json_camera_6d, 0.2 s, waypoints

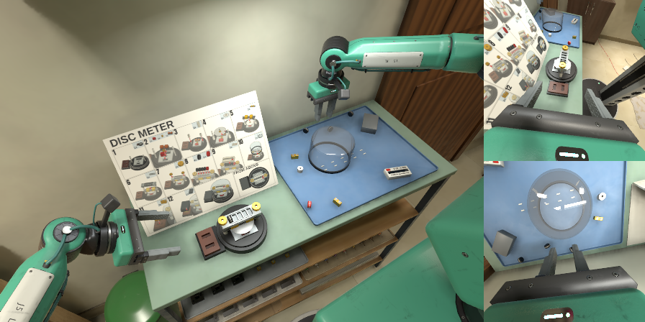R 259 -147 927, 7 65 76, -93 31 -18, 32. L -168 164 668, 79 7 61, 41 68 -61, 88. Base. Camera 763, -7 -64 -76
{"right": {"position": [0.259, -0.147, 0.927], "rotation": [0.357, 0.695, -0.624, -0.932, 0.314, -0.183], "gripper": 0.032}, "left": {"position": [-0.168, 0.164, 0.668], "rotation": [0.462, -0.727, -0.508, 0.409, 0.683, -0.605], "gripper": 0.088}, "base": [0.000, 0.000, 0.000]}

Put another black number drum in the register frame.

{"right": {"position": [0.291, -0.168, 0.957], "rotation": [0.498, 0.639, -0.586, -0.864, 0.425, -0.271], "gripper": 0.032}, "left": {"position": [-0.168, 0.164, 0.668], "rotation": [0.462, -0.727, -0.509, 0.408, 0.683, -0.605], "gripper": 0.088}, "base": [0.000, 0.000, 0.000]}
